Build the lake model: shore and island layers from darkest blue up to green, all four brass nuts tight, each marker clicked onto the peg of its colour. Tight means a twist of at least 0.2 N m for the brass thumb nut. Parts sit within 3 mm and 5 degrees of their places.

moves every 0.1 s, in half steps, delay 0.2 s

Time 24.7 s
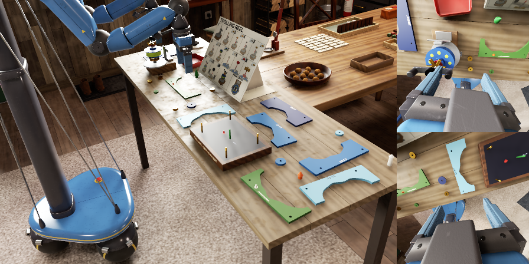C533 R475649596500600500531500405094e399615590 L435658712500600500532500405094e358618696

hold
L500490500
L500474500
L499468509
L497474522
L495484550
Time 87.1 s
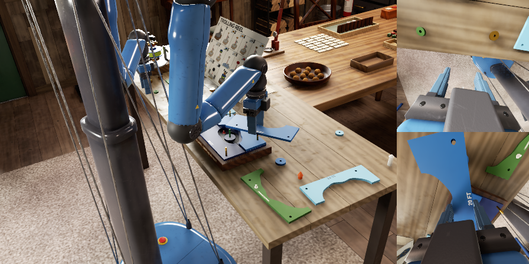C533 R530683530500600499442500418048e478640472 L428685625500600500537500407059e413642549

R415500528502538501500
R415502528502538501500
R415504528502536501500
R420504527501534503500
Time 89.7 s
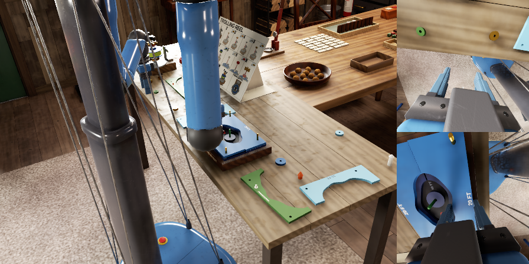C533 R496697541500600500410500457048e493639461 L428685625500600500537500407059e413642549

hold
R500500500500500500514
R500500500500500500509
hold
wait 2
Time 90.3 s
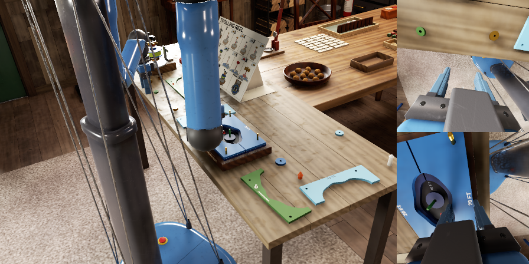C533 R496697541500600500410500457062e493639461 L428685625500600500537500407059e413642549

hold
R500490500
R500474500
R505460496
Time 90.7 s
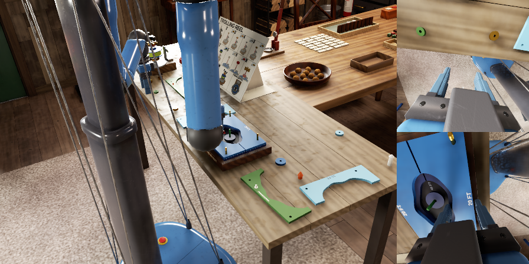C533 R496695541500600500410500457057e493639461 L428685625500600500537500407059e413642549

R516450491
R538456480499500502493
R568474465
R588490454
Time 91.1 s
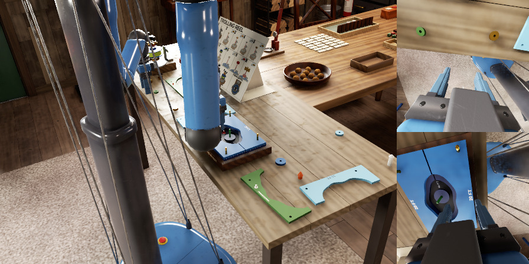C533 R501687539500600500410500457057e490639460 L428685626500600500537500407059e413642549

R596500450
R599504449499500497500
R599506449
R597508451
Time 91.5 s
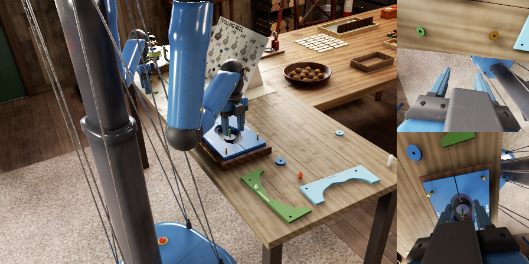C533 R521686528499600501410499457050e475638464 L428685625500600500537500407059e413642549

R599508449
R599512449
R595520451
R577530459
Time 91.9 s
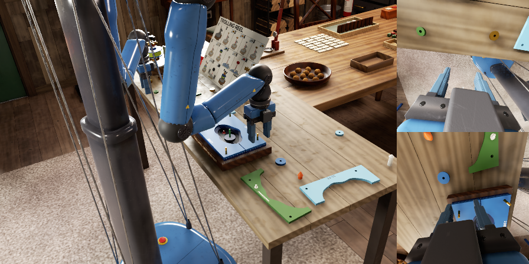C533 R542688518499600501410500457050e474641478 L428685626500600500537500407059e413642549

R550538474
R524536487
R508522496
R501508498
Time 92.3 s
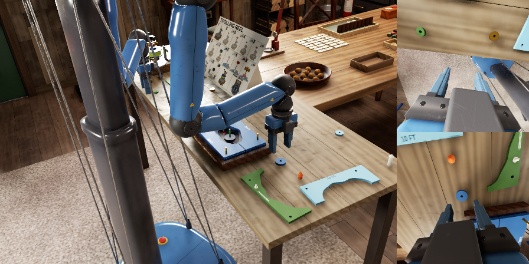C533 R554695511499600500410500457050e479642484 L428685625500600500537500407059e413642549

R500502500
hold
hold
hold
hold
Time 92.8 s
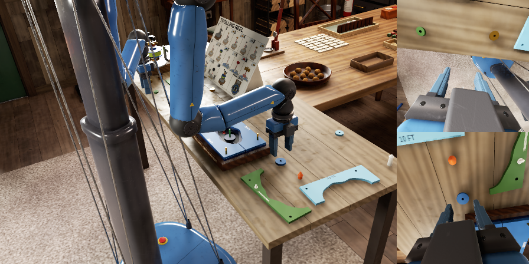C533 R554696511500600500410500457050e479642484 L428685625500600500537500407059e413642549

R500516500
R500532500
R501540498
R501542498
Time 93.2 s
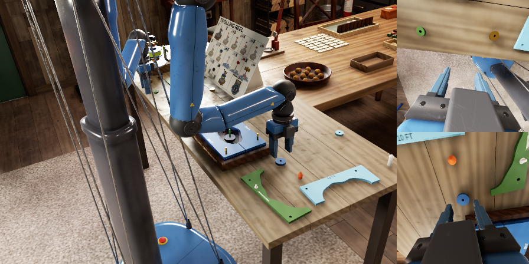C533 R554700511500600500410500457050e479642484 L428685625500600500537500407059e413642549

R500532500
R500518500
R500508500
hold
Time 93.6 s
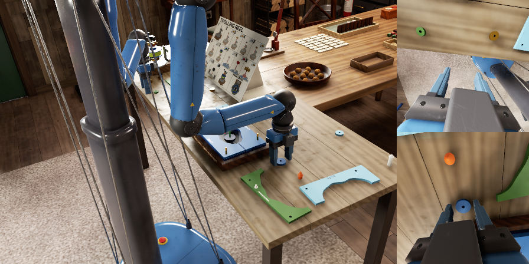C533 R554707511500600500410500457050e479642484 L428685625500600500537500407059e413642549

hold
R500500500500500500460
R500500500500500500460
R500500500500500500460
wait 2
R500498500500500500464
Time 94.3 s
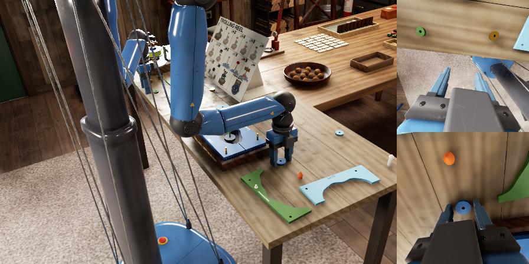C533 R554707511500600500410500457043e479642484 L428685625500600500537500407059e413642549

hold
R500500500
hold
hold
hold
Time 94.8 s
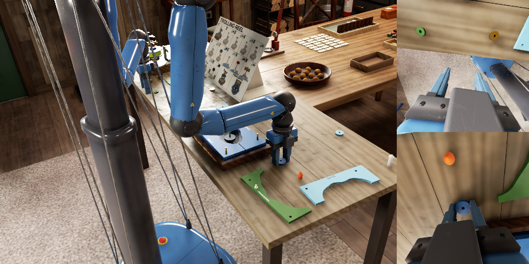C533 R554707511500600500410500457035e479642484 L428685625500600500537500407059e413642549

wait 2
R500484500
R497468501
R483456510500502500500
R465448522500506500500
R447446534500510500500
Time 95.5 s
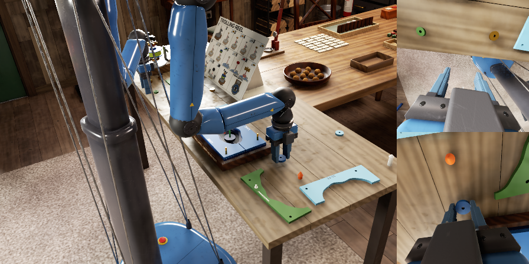C533 R553701512500600500410500457035e478642484 L428685625500600500537500407059e413642549

R435448545500512500500
R427452549502514501500
R425456548501514503500
R424460550501514503500
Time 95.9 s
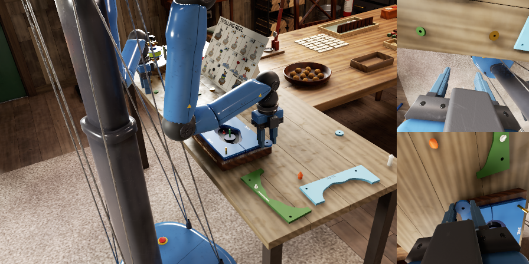C533 R539689521501600500406501465035e474640476 L428685626500600500537500407059e413642549

R423464551502514501500
R423472551502514501500
R425482548501514503500
R444498539501510503500
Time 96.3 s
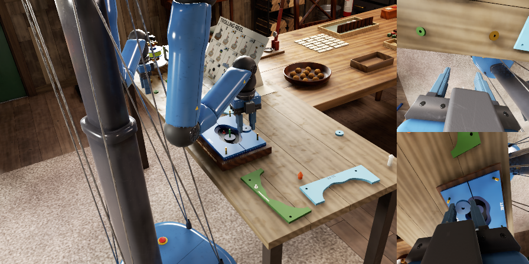C533 R522681532501600500403501476035e479639467 L428685625500600500537500407059e413642549

R463514525502506501500
R482516512502504501500
R495508504
R500504500
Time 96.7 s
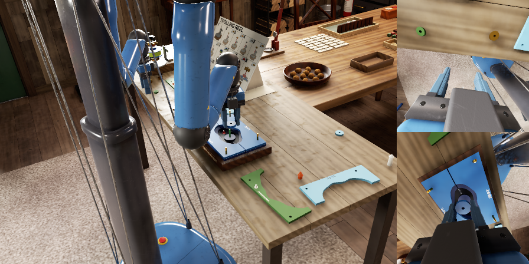C533 R513683538500600500402500481035e484640465 L428685626500600500537500407059e413642549

hold
R500500500
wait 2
R499508509
R496516519
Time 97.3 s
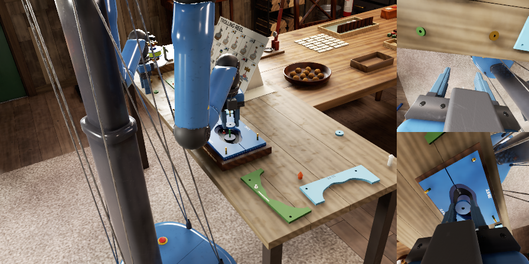C533 R513683538500600500402500481035e484640465 L428685626500600500537500407059e413642549

R497518518
R499516512
R498514506
R499514502
